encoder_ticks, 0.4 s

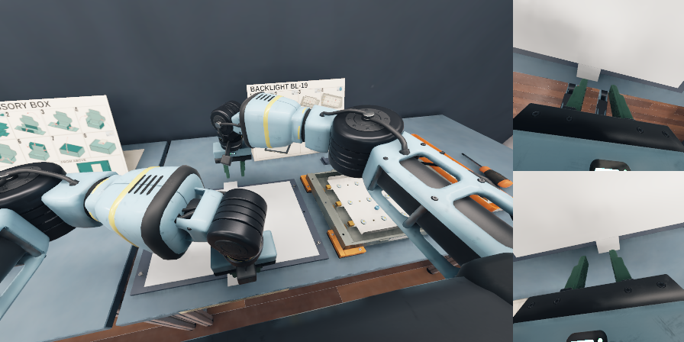R joints 116 2 -103 54 -80 81 51, 605 -15 70, 0 0 -100, 0 100 0, 40. L joints 108 11 -92 123 83 -91 112, 301 -12 71, 1 0 -100, 1 -100 0, 40. Torso joints 431. Base. Head -10 45. Camera 181 -13 494, 70 -13 -70, -18 -98 0
3371,2069,873,2660,1134,2965,2625,40,3275,2170,1003,3442,2993,1016,3328,40,431,0,0,2048,1932,2557

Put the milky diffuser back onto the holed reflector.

3371,2069,873,2659,1134,2964,2624,40,3275,2169,1003,3441,2993,1016,3327,40,431,-1,7,2048,1932,2557
